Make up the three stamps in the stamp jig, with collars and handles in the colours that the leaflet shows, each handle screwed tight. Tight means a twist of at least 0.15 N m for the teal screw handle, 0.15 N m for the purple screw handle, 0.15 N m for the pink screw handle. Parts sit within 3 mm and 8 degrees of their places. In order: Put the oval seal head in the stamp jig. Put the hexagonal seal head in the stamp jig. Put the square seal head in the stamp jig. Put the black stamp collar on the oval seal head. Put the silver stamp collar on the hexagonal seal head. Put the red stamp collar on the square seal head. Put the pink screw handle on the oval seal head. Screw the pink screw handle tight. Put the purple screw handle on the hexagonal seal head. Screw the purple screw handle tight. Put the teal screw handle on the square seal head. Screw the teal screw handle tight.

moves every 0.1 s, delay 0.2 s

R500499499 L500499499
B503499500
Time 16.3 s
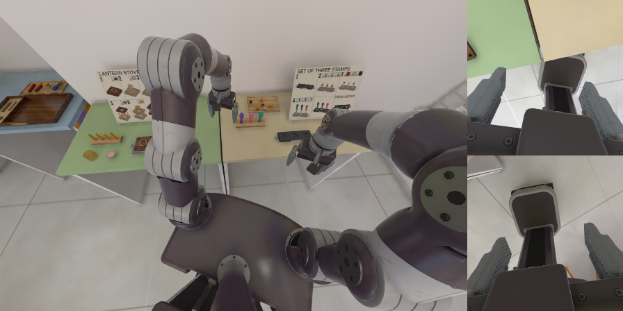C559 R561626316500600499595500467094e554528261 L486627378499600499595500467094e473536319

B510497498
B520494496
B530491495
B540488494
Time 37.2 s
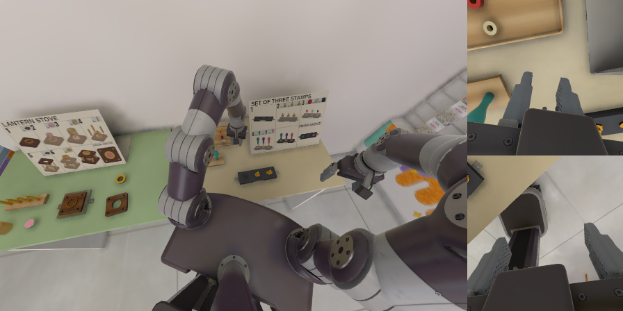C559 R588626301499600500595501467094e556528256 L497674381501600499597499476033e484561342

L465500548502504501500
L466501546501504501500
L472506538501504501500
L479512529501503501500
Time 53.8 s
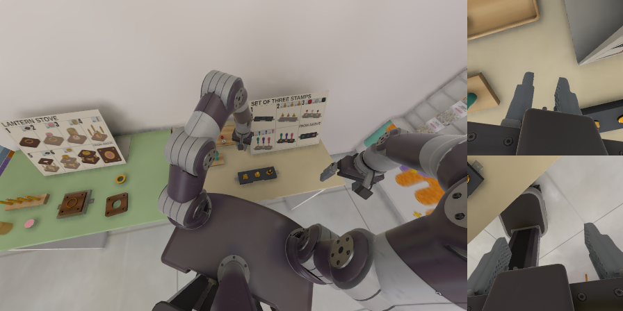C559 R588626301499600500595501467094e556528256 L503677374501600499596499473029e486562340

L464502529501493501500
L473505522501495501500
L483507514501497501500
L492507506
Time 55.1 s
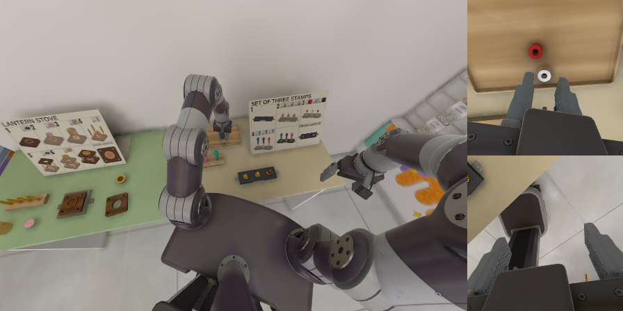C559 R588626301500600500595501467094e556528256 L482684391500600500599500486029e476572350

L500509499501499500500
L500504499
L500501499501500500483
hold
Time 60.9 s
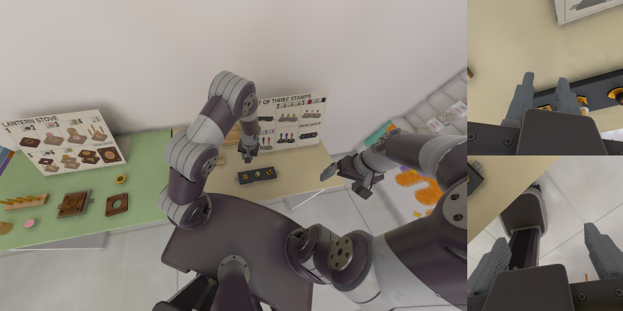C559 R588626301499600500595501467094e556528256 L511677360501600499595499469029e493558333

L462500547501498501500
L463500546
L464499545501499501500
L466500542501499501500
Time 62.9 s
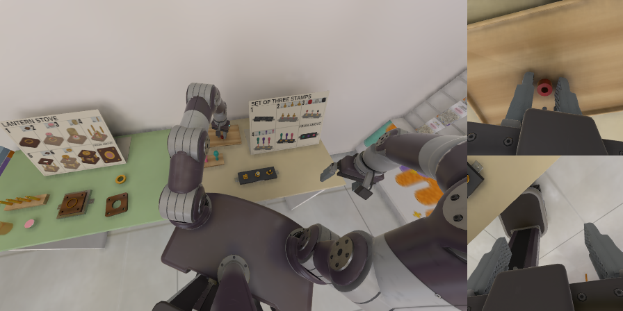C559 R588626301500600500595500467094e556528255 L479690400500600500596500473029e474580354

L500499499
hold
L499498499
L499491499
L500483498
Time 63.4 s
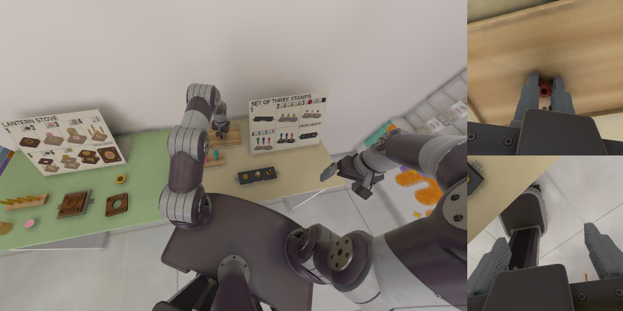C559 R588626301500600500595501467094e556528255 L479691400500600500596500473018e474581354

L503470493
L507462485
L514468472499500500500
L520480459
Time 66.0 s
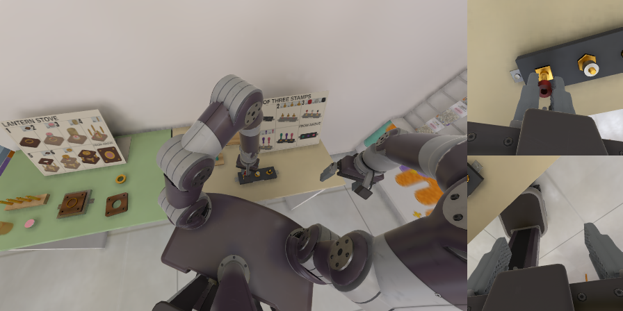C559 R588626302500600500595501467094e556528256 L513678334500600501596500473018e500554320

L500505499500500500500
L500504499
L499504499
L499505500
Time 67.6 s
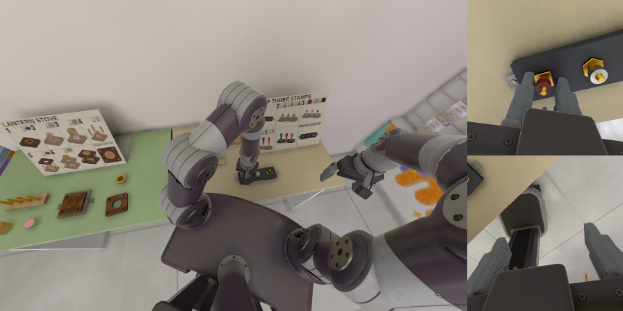C559 R588626302499600500595501467094e556528256 L513684334500600500596500472029e503559322

L499483499500500500507
L499470499
L499460499500500500506
L499455499
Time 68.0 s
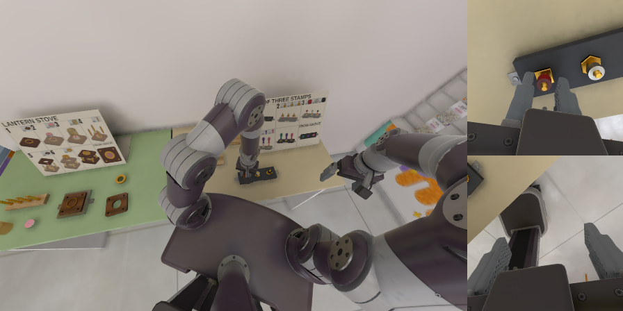C559 R588626301499600500595501467094e556528256 L512679333500600500596500472036e499552319

L500456499
L500463499
L500471500
L499481500
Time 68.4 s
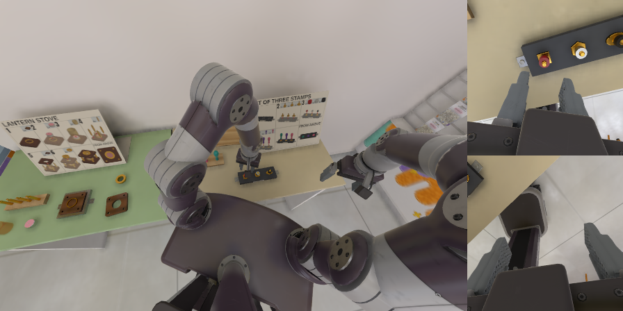C559 R588626302499600500595501467094e556528256 L513662334500600500596500472040e492542311

L499489500
L500495500
hold
hold
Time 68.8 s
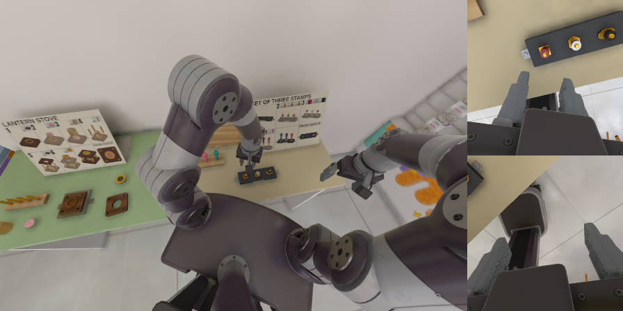C559 R588626302499600500595501467094e556528256 L513653334500600500596500472040e487537306

hold
B495501507
B486503520
B478504531
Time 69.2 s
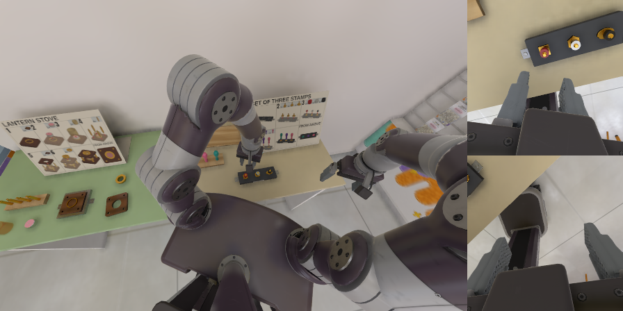C559 R588626301499600500595501467094e556528256 L513653334500600500596500472040e487537306

B479503530
B488502517
hold
hold
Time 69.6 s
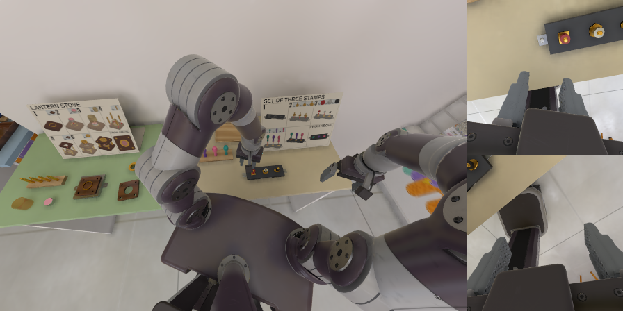C559 R588626302500600501595500467094e557528257 L513652334500600500596500472040e489537308

hold
hold
hold
R501498493 L491500502500496499500
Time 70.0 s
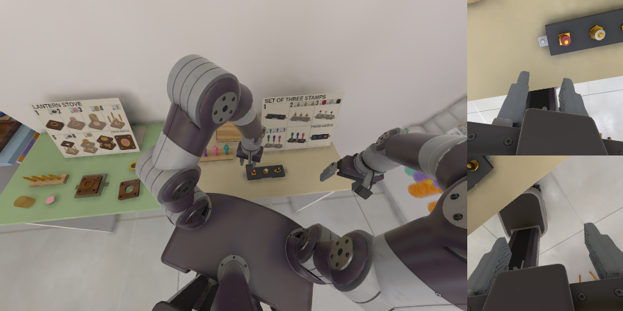C560 R588627301499600500595501467094e555528255 L513653333500600500596500472040e486537305

R506499492500500499500 L485503512500490499506
R507500494 L474507524500482500500
R506500495 L462510533500475501509
L455511537501471501500
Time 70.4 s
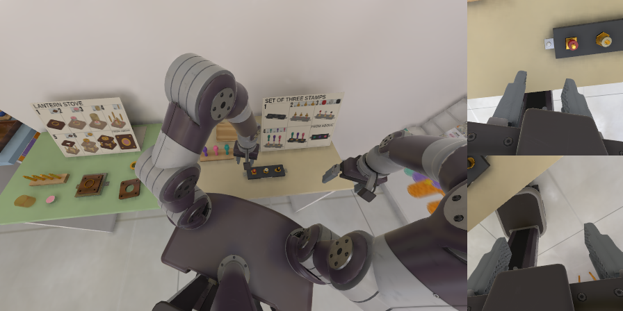C559 R590626300500600501595500467094e556528256 L508654338501600500598499483046e485538308

L452511539501469500500
R499499499 L452512539501469500500
L454513537501470501500
L461513531501475502500
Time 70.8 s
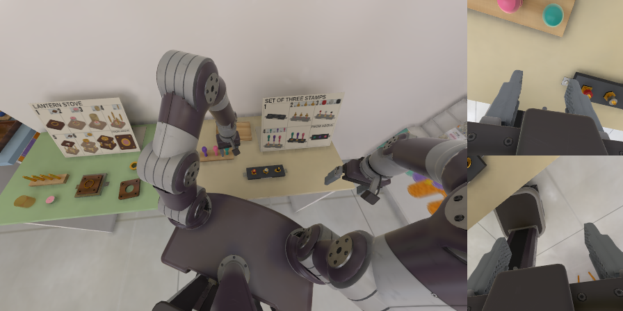C559 R591626298500600500595500467094e556528255 L487660356502600499595498532055e476542322

L469512524501480502500
L480510516501487501500
L489508508501493501500
L495505502
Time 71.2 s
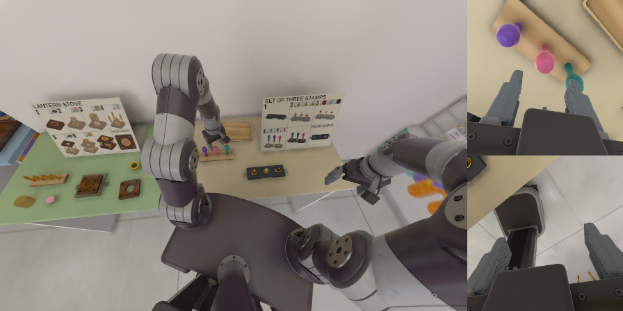C559 R591626298500600500595500467094e556528255 L474665366501600500582500558055e470547329

hold
hold
L500499499500500500500
hold
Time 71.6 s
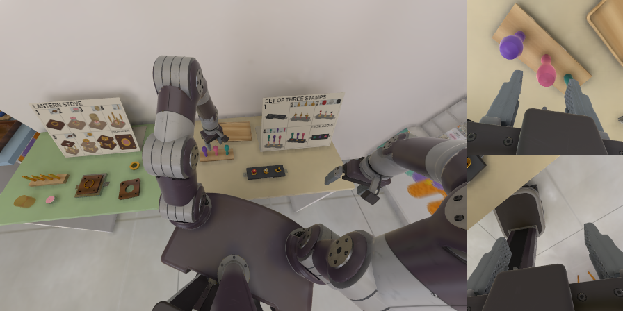C559 R591626298500600500595500467094e556528255 L472667367500600500579500561055e469549332

L500500500500500500491
L501505499
L502510499500500500497
L502516499
L501520499
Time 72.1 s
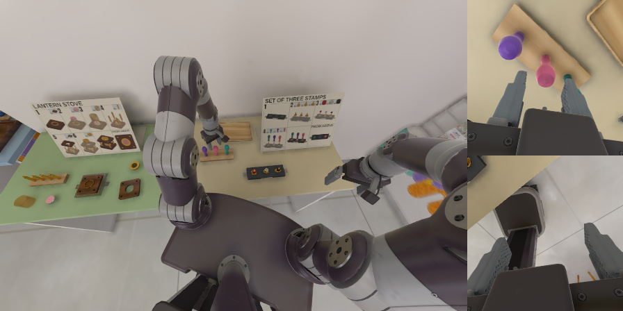C559 R591626298500600500595500467094e556528255 L473669367500600500579500561043e470551334

L500516499
L499509499
L499504499
L500501499500500500478
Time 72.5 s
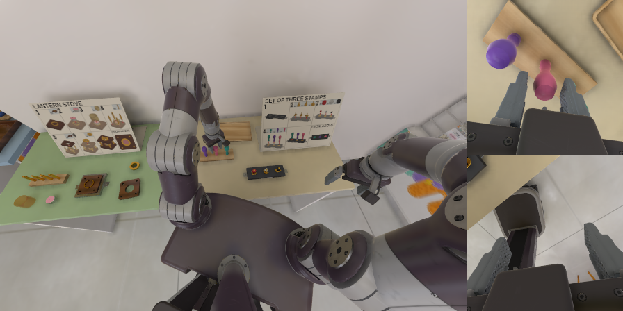C559 R591626298500600500595500467094e556528255 L473676367500600500579500561043e470556338

L500500499
hold
hold
L500498499
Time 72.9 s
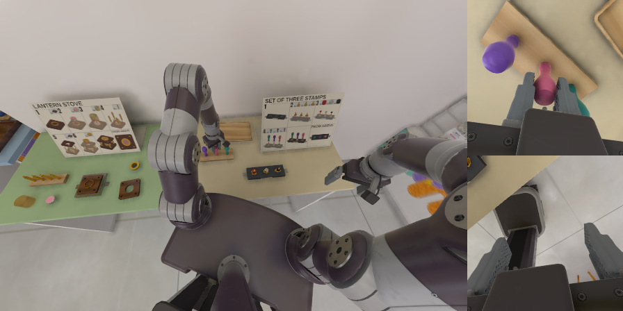C559 R591626298500600500595500467094e556528255 L473677367500600500579500561027e470556338

L500492499
L500483499
L500468499
L500456499500499500500
L504454497500498500500
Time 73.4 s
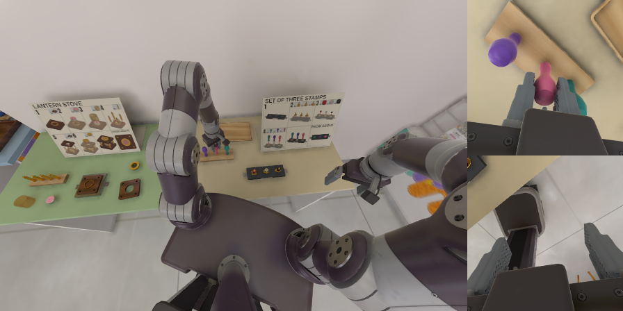C559 R591626298500600500595500467094e556528255 L473672367500600500579500561027e470554336

L512460495499495500500
L528474490499488500500
L544487485499482499500
L553495482499479499500
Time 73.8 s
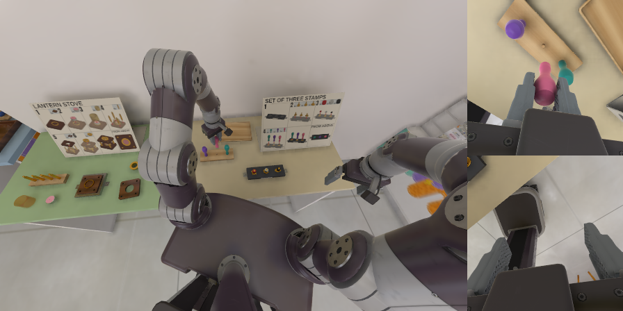C559 R591626298500600500595500467094e556528255 L477654366500600500575500566027e470542325

L556498481500477499500
L556499481500476498500
L556500481499477498500
L556500480499477498500
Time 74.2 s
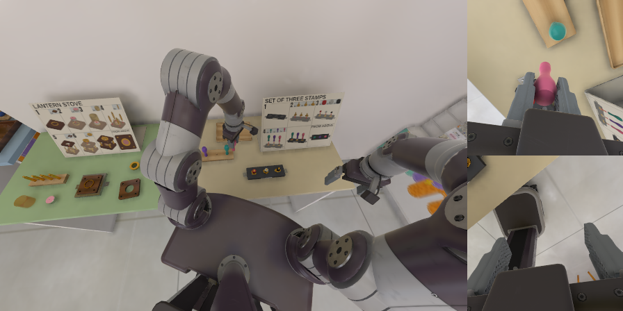C559 R591626298500600500595500467094e556528255 L500652359499600501550500587027e480541319

L557499480500476499500
L557499481500476499500
L556500481499477498500
L556500480499477498500
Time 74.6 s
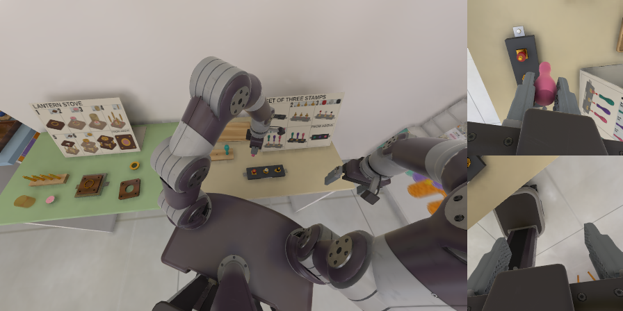C559 R591626298500600500595500467094e556528255 L527652350499600500512500599027e495544315

L554500481500477498500
L547506483500480499500
L538514486500484499500
L522523492500491499500
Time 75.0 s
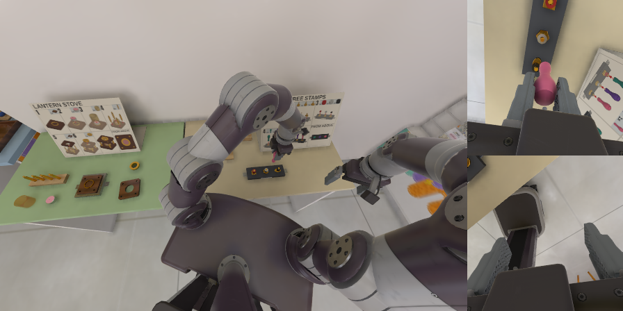C559 R591626298500600500595500467094e556528255 L548652344499600500482500598027e505548313

L507528497
L500524499
L498515499
L499506499
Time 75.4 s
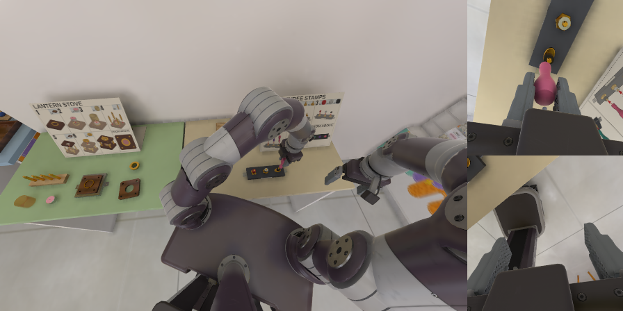C559 R591626298500600500595500467094e556528255 L556663341499600500471500596027e514557314

hold
hold
hold
hold
hold
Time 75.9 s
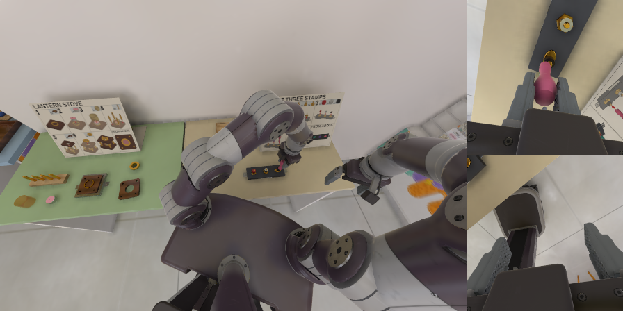C559 R591626298500600500595500467094e556528255 L556665341500600500471500596027e515558314

L498499500
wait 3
L498501502
L498503504
L498504504
L498502503
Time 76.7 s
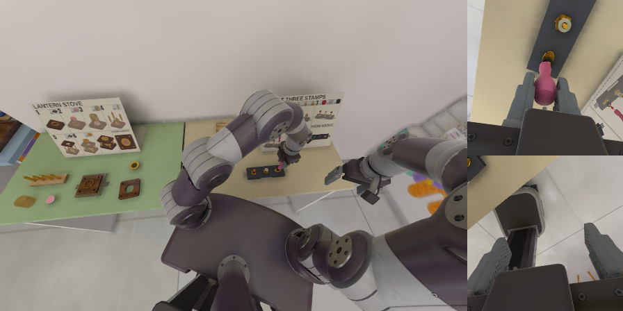C559 R591626298500600500595500467094e556528255 L556666342500600500471500596027e515559315

L498500501
hold
hold
hold
L499500500
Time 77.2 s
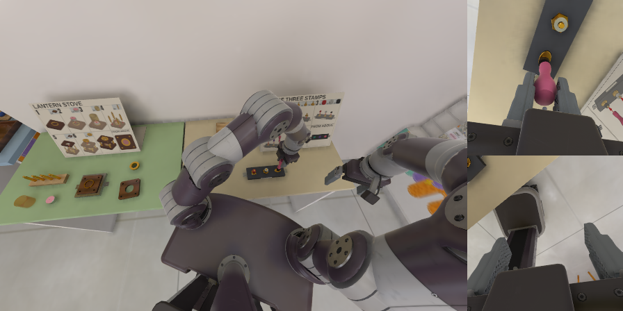C559 R591626298500600500595500467094e556528255 L555667343500600500471500596027e515560316

L499502499
L499503499
L499503499
L499502499
L499501499
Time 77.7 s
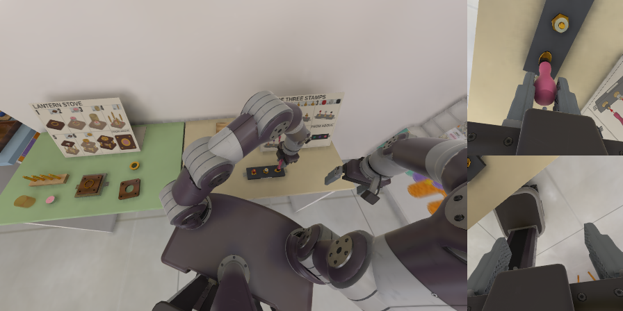C559 R591626298500600500595500467094e556528255 L556668343500600500471500596027e516561316

L499502499
hold
L498499499
hold
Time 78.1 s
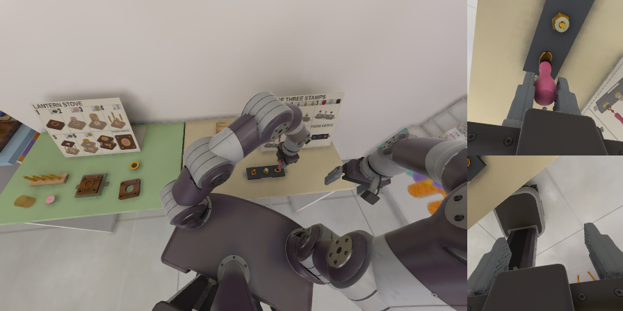C559 R591626299500600500595500467094e556528255 L556668343500600500471500596027e516561316

L499499500
hold
hold
hold
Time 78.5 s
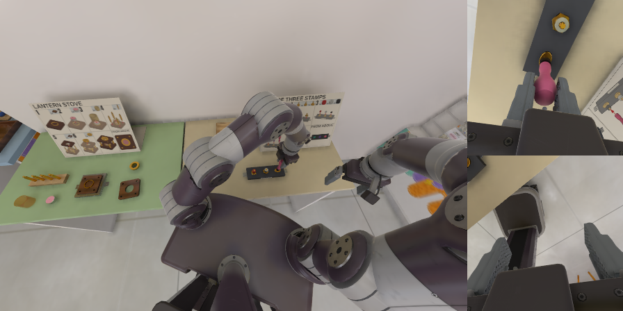C559 R591626298500600500595500467094e556528255 L556668343500600500471500596027e516561316

L499499500500512499500
L499500500500526499500
L499500500501540499500
L499500500501552500500
L499500500501557500500
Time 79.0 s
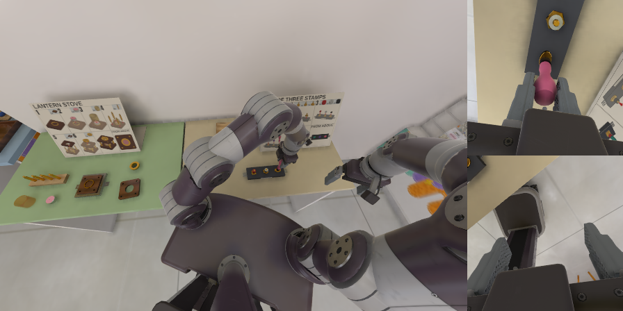C559 R591626298500600500595500467094e556528255 L556668343501600500498500600027e516561316

L498500500501557500500
L498500500501557500500
L499500500501558500500
L499500500501558500500
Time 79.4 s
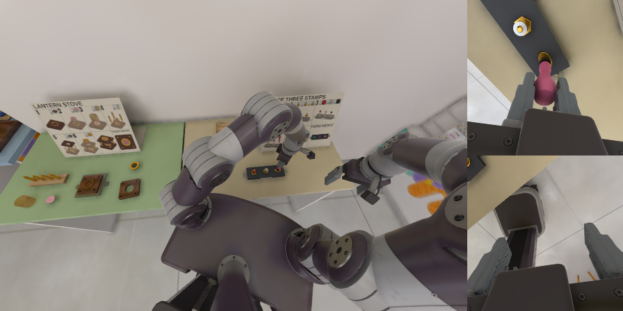C559 R591626298500600500595500467094e556528255 L556668343501600500567500575027e516561316

L499500500501558500500
L499500500501558500500
L499500500501558500500
L499500500501557500500
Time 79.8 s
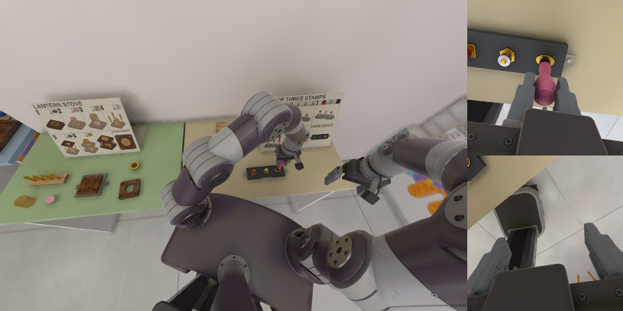C559 R591626298500600500595500467094e556528255 L556668343500600500600500495027e516561316

L499500500501557500500
L499500500501558500500
L499500500501558500500
L499500500501557500500
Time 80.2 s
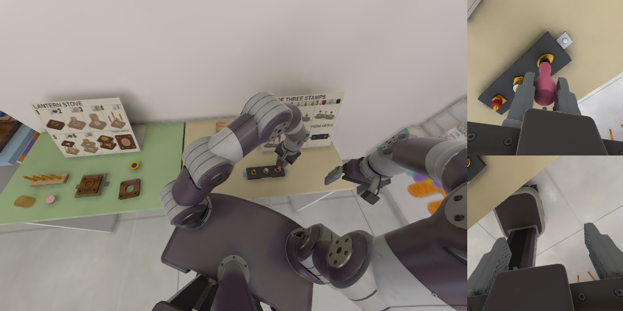C559 R591626298500600500595500467094e556528255 L556669343500600500560500420027e516561316

L499500500501557500500
L499500500502558499500
L499500500502558499500
L499500500501558500500
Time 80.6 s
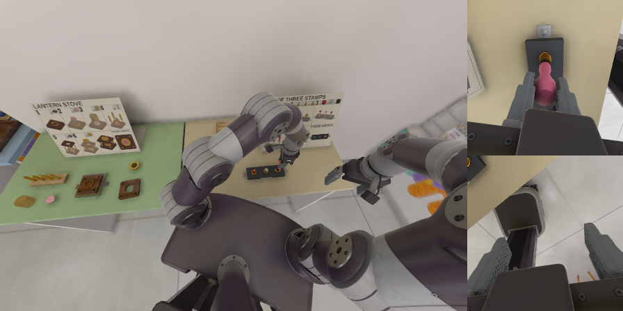C559 R591626298500600500595500467094e556528255 L556669343500600499466499406027e516561316

L499500500501558500500
L499500500502557500500
L499500500502557499500
L499500500501558499500
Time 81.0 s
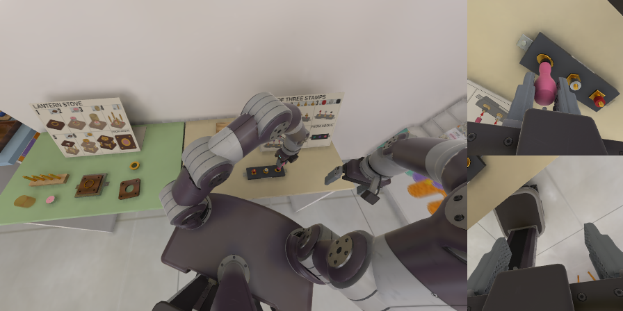C559 R591626298500600500595500467094e556528255 L556669343500600499409500458027e516561316

L499500500501556500500
L499500500501545500500
L499500499500530500515
L499500499500505500510
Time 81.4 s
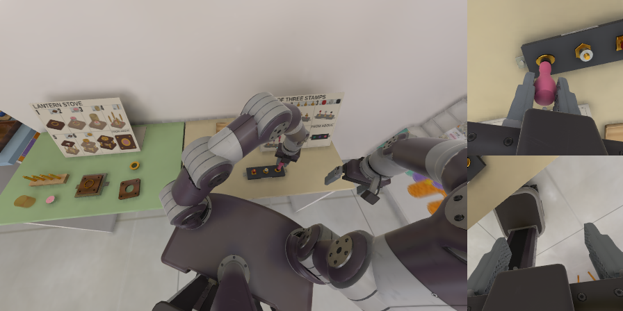C559 R591626298500600500595500467094e556528255 L556669343500600500409500542027e516561316

L499500499500481499500
L499499500500462499500
L499499500499450500500
L499499499499445500500
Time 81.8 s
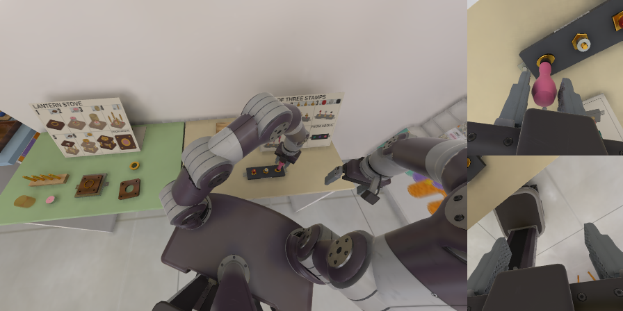C559 R591626298500600500595500467094e556528255 L556669343501600500415501552037e516561316

L499499499500445500500
L499499499499445500500
L499499499499444500500
L498499500499444500500
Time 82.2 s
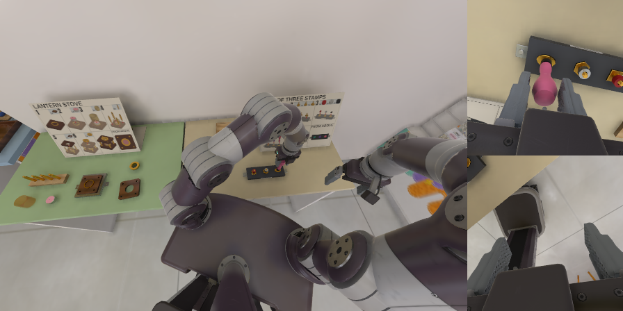C559 R591626298500600500595500467094e556528255 L556669343501600500406501465037e515561316

L498499500499445500500
L499499499500445500500
L499499499500445500500
L499499499499444499500
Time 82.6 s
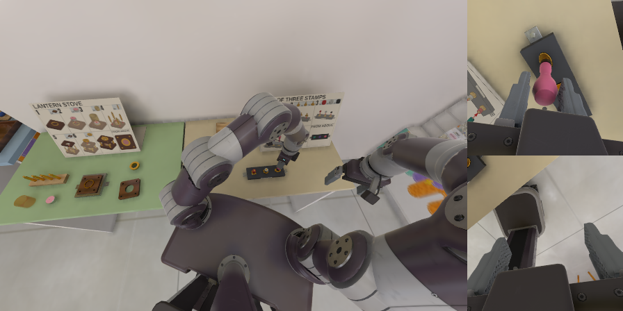C559 R591626298500600500595500467094e556528255 L556669343501600500455500411037e515561316

L499500500499444499500
L499500500499445500500
L498499499499445500500
L499499499499444500500
